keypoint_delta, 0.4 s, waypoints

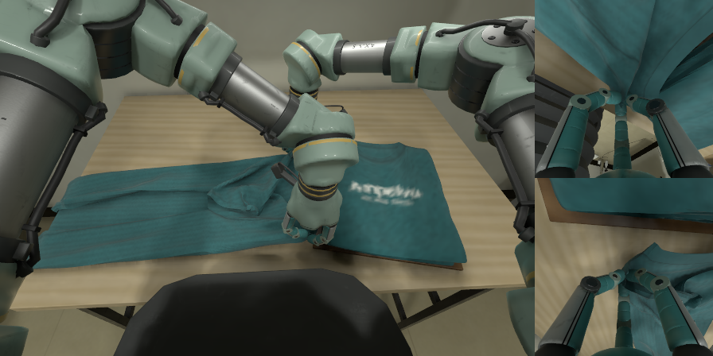R 74 463 479, -1 100 0, -58 0 -82, 3, tips 0 -6 147, 8 7 147, -10 6 146. L 85 464 244, 5 100 0, 32 -1 95, 1, tips 0 5 147, 10 -6 142, -5 -8 148. Base. Head -3 50. Camera 538, 0 77 64, 100 0 0

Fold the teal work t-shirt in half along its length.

R491488497522499543477501469t500534474i461475460m536479465 L491489499515499538485501464t500467473i472516477m538528458 B500500500 E501500
